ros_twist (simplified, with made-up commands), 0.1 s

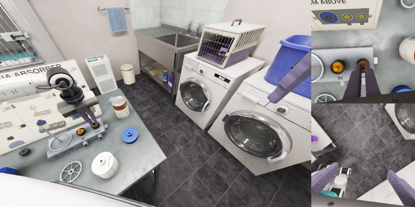R 404 -308 335, 0 0 -100, 0 -100 0, 128. L 377 386 66, 0 0 -100, 77 -63 0, 10. Base. Camera 149 17 511, 69 15 -71, 21 -98 0

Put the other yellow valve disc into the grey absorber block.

right_twist: {linear: {x: 0.000, y: 0.000, z: 0.000}, angular: {x: 0.00, y: 0.00, z: 0.00}}
right_gripper: {position: 0.128}
left_twist: {linear: {x: 0.000, y: 0.000, z: -0.012}, angular: {x: 0.00, y: 0.00, z: -0.04}}
left_gripper: {position: 0.008}
cmd_vel: {linear: {x: 0.000, y: 0.000}, angular: {z: 0.00}}
